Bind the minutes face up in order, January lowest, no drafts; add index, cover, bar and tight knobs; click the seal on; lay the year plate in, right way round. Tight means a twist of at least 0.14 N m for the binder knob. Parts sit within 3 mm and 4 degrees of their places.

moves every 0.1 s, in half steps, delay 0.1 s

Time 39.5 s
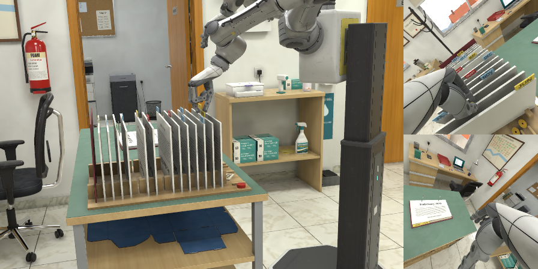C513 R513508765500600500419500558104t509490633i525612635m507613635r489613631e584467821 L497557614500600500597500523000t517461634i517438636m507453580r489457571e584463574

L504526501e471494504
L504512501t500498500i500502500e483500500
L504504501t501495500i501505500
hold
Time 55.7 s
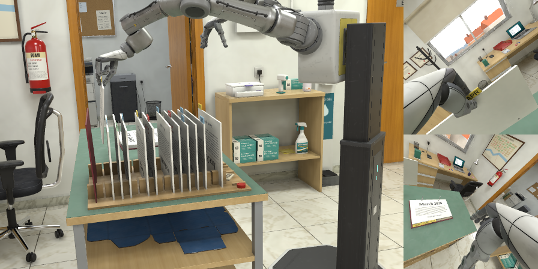C513 R513508765500600500419500558104t509490633i525612635m507613635r489613631e584466821 L401538687470595492592531524000t518455633i518441635m507451568r489454560e498466637

L544500617493498522500t503469484
L542502616493498522500t503469484
L544502617494498523500t503469484
L544502617494498523500t503469484e493516621
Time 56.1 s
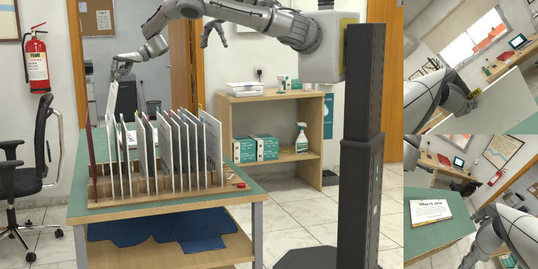C513 R513508765500600500419500558104t509490633i525612635m507613635r489613631e584466821 L408539712455589488585546523000t518455633i518441635m507451568r489454560e494466656

L543500614493498522500t503469484
L543500611493498522500t503469484i507532482
L541502603494498520500t503470484
L536502592495498518500t503470485
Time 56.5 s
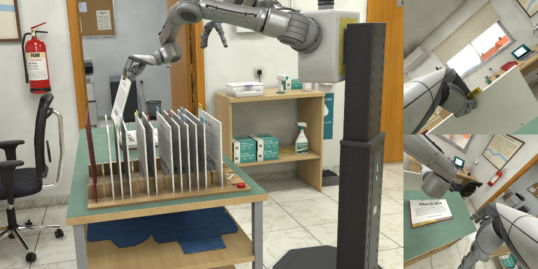C513 R513508765500600500419500558104t509490633i525612635m507613635r489613631e584466821 L416540736442580483577560522000t518455633i518441635m507451568r489454560e493469680

L530504576496498517500t503470485
L526512558496498517500t503470485
L519518540495500514500t503470485
L513522521497500512500t503470485
